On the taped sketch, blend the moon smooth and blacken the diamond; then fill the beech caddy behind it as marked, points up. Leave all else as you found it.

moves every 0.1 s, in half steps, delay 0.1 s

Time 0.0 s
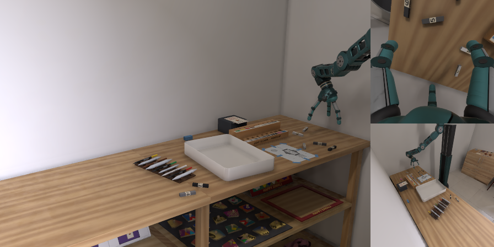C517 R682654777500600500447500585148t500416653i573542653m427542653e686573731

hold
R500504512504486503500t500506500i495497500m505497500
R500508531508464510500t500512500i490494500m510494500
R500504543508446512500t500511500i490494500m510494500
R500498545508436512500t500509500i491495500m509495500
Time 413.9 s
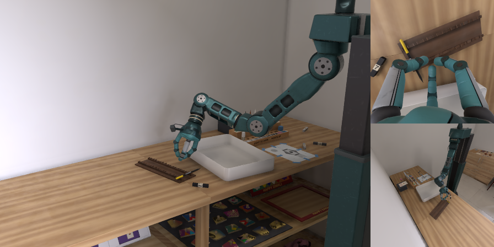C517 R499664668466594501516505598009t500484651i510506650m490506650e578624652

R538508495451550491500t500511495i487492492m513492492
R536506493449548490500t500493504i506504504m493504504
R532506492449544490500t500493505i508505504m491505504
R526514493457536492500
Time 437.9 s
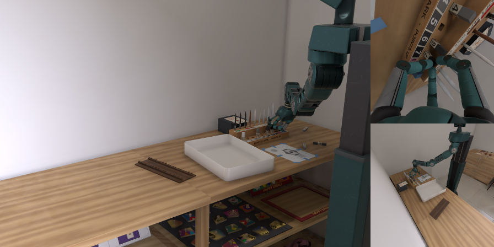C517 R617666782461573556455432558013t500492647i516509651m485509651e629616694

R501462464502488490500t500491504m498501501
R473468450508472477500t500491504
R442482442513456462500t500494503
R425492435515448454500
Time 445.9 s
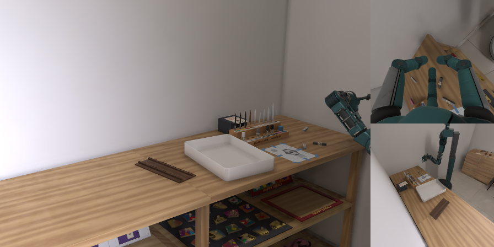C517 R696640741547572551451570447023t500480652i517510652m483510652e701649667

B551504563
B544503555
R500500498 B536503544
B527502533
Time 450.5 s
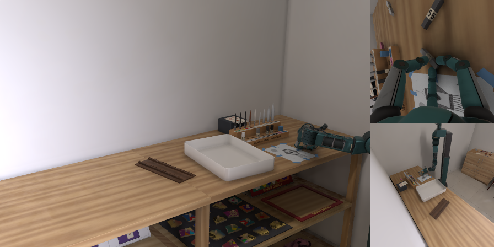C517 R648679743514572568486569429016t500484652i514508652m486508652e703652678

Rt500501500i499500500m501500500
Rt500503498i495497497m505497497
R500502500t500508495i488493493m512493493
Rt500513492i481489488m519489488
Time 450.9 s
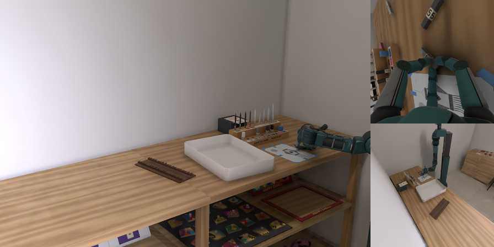C517 R649680743514572568486569429010t500489650i513507652m488507652e703652678

Rt500511494m519489488
Rt500506497
Rt500502499i482490488
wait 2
R492476500498504510500i482490488
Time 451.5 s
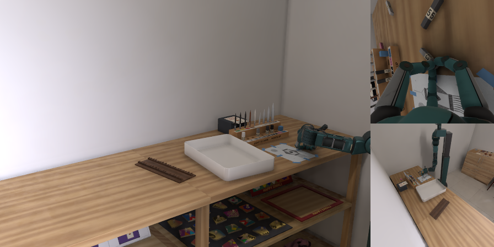C517 R649680743514572568486569429003t500498646i512507651m489507651e703652678

R481454503496512522500
R462458505491522537500i482490488
R448474506488530551500
R439480509487536559500
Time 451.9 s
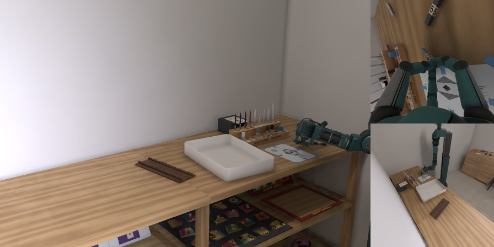C517 R642672744505577563463561429003t500498646i512507651m488507651e694650680

R437482510487538559500
R438480515487536559500i481490488m519490487
R436478516486536561500i481490488m519490487
R433476518486534561500t500501500i481491489m519490488
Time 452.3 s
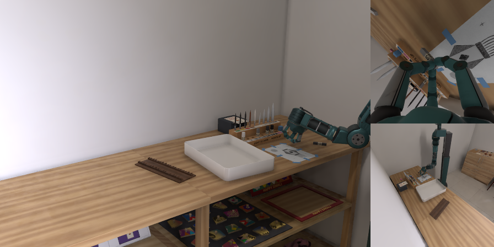C517 R628668746486581557424528441003t500498646i512507651m489507651e682645685

R430478517484532560500i481491488m519491488
R426480514484532560500i481491488m519491488
R424478512484532560500i481491488m519491488
R427476509484534560500i481491488m519491488
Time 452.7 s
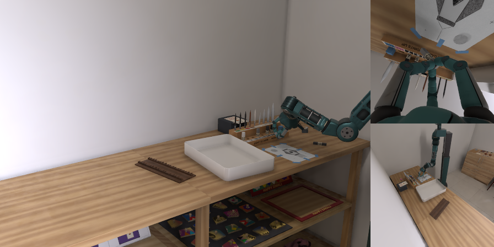C517 R612664750464575555409484462003t500498646i512507651m489507651e674639691

R429476507483538558500i481491488m519491488
R437478510478542553500i481491488m519491488
R446478516474544550500i481491488m519491488
R457478524471546545500i481491488m519491488
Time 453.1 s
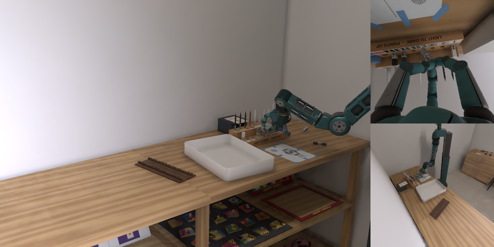C517 R596658752451565558418444494003t500498646i512507651m489507651e667633695

R466478528468546541500i481491488m519491488
R477480534465548536500i481491488m519491488
R483486533463548532500i480491488m520491488
R490500529469540523500i480491488m520491488
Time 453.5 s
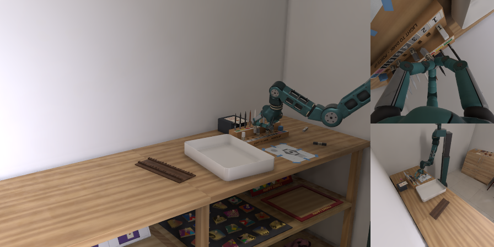C517 R590654759454565560443426536003t500498646i512507651m489507651e662625704

R496518520477530516500i480491488m520491488
R500528510486516508500i480491488m520491488
R500528502495504503500i480492488m520492488
R500518500i480492488m520492488
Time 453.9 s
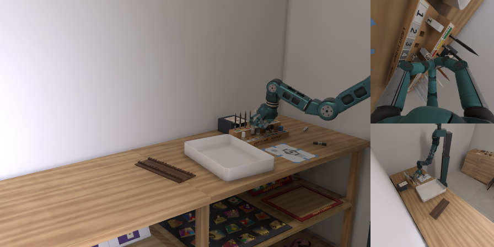C517 R589658762458570558459428556003t500498646i512507651m489507651e662623707

Ri480492488m520492488
Ri480492488m520492488
Ri480492488m520492488
Ri480492488m520492488
Ri480492488m520492488
Ri480492488m520492488
Ri480492488m520492488
Ri480492488m520492488
Ri480492488m520492488
Ri480492488m521492488
R502502500496504497500i480492488m521492488
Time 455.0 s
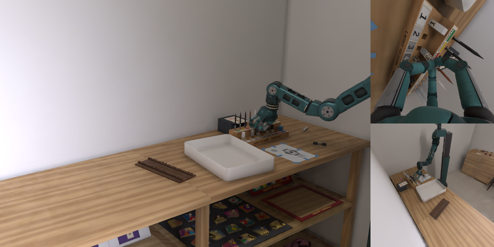C517 R589660762457569558459428556003t500498646i512507651m489507651e662623707

R502504500493508493500i480492488m521493488
R502506500495506495500i479493488m521493487
R500508500i479493488m521493487
R500510500498502500500i479493488m521493487
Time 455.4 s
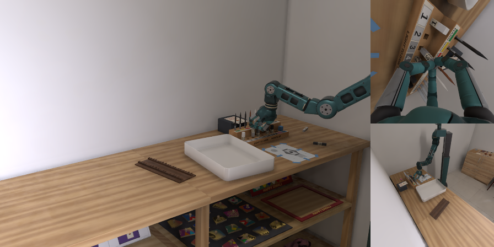C517 R589661762462573557459431560003t500497646i512507651m489507651e660621708

R500508500i479493487m521493487
R500508500500500500500i479493487m521493487
R500508500i479493487m521493487
R500510500t500501500i479493488m521493488
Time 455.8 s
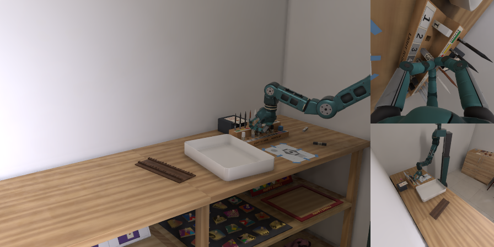C517 R589663762462573557459432561003t500498646i512507651m489507651e660621708

R502510500t501500500i479493488m521493487
R502508500i479493488m521493487
R500508500i479493488m521493487
Ri479493488m521493488
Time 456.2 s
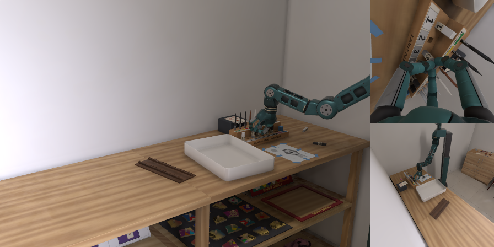C517 R589665762462573557459432561003t500497646i512507651m489507651e661621708

Ri479493488m521493487
Ri479493488m521493487
Ri479493488m521493487
Ri484495491m516494491
R500502500i494498497m506498497
R500504500t500499500i501500500m499500500
Rt500498500
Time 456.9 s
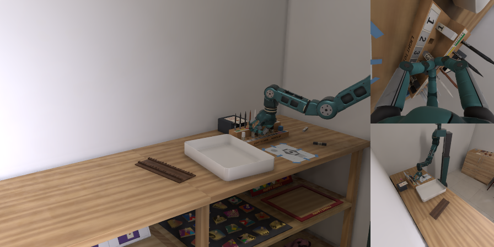C517 R589666762462573557459432561004t500497646i512507651m488507652e661621708

Rt500497501i501501500m499501500
Rt500497500i501501499m499501499
Rt500497500i502501499m498501499
R505496497
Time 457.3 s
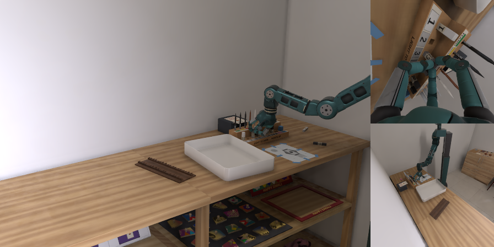C517 R589666762462573557459432561010t500494647i515508651m486508651e661622707

R517478485497504504500t500498500i502501500m498501500
R531464475492512509500t500493503i501501501m498501501
R548476485480528521500t500491504
R561498501470542531500t500491504i501501501
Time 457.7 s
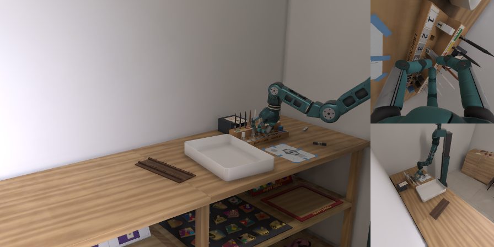C517 R596661759462574556472434569017t500487649i516509652m484509652e666627706

R570508507463548536500t500494503m499501501
R570510505459550535500t500496502
R573510502459550533500
R578508498459550533500
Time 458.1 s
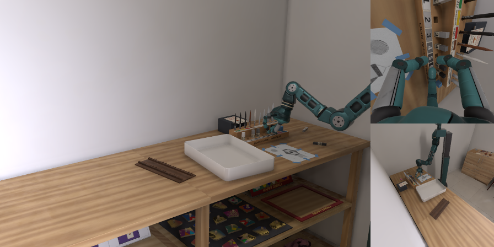C517 R611663759462579547517456588022t500481652i517510652m483510653e681637708

R584508498457550533500
R590508499458552531500
R594506500458552529500
R596506500458552529500
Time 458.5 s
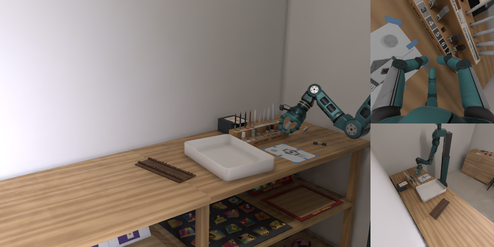C517 R630665758459583537558493581023t500481652i517510652m483510653e698646703

R596506496458552529500
R595504494458552529500
R591504495458550531500
R586504496459550531500
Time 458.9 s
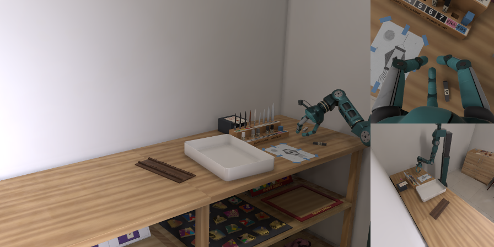C517 R651665757451583527581531550023t500481652i517510652m483510653e712651694

R582506499460552529500
R577506500460552529500
R573508500461550531500
R569512499463550532500
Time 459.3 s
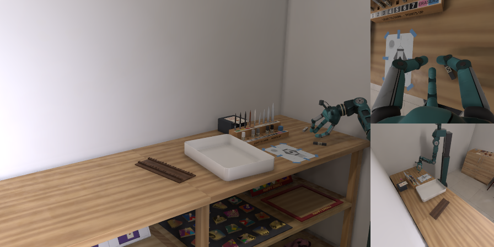C517 R668666756441578523580560503023t500481652i517510652m483510653e718653681

R555522498470542527500
R539532499480530521500
R520536502488516510500
R506532501
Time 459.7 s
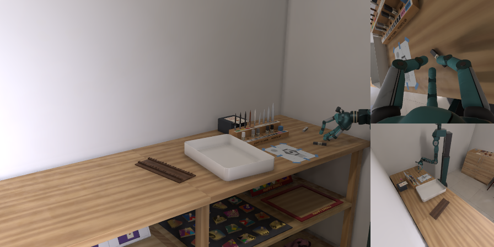C517 R677672756435572524567570474023t500481652i517510652m483510653e718653673

R500518500
hold
R500502500
hold
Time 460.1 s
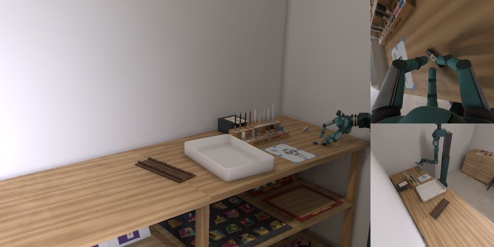C517 R677675756435572524567569474023t500481652i517510652m483510653e718653673

hold
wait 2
R502508498
R504518499
R502520500
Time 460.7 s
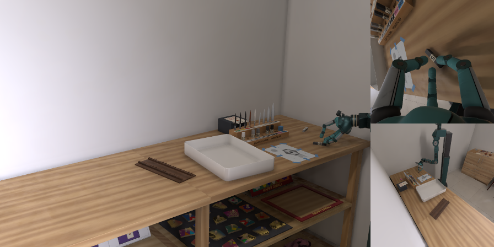C517 R677676756435572525567569474023t500481652i517510652m483510653e718653672

R500516500
hold
hold
hold
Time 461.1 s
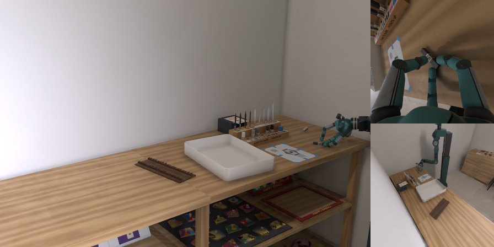C517 R678679756435572524567569474023t500481652i517510652m483510653e718653672

R500502500t500504501i496498501m505497500
R500504500i492496501
R500504500t500505500i496498500m505497500
Rt500506499i495497499m505497499
R500502500t500504498i495497497m506497497
